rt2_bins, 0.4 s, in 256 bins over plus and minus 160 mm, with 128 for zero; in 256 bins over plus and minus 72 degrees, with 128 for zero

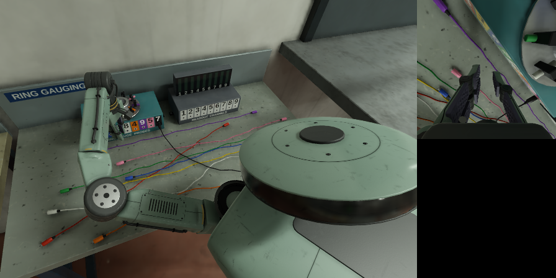R 765 -12 98, 2 -6 -100, 34 -94 6, 23. Base. Camera 168 288 792, 34 -55 -76, -80 -60 8

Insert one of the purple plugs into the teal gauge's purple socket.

0 169 195 130 125 127 181 206 128 128 128
